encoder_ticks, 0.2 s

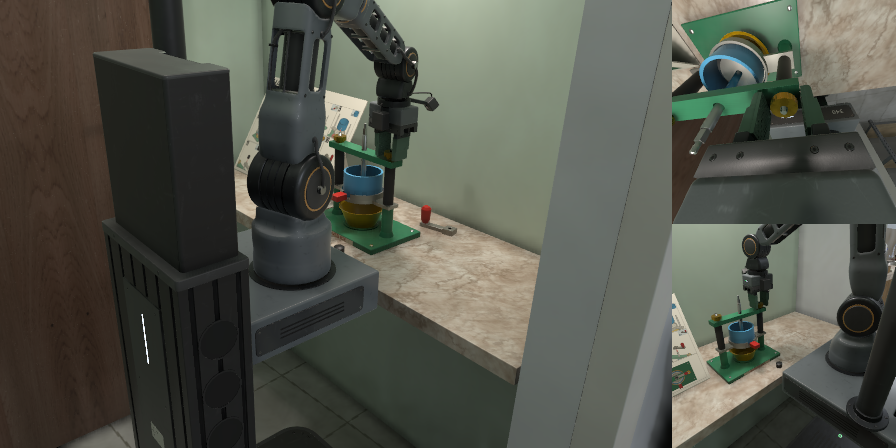R joints -15 2 121 0 56 -165, 398 94 214, 1 1 -100, 0 -100 -1, 39. Torso joints 460. Base. Camera -517 -776 591, 60 69 -40, 76 -65 2
1874,2069,3427,2051,2687,171,39,460,0,0,2048

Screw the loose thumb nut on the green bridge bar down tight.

1872,2068,3428,2049,2686,367,0,460,0,0,2048
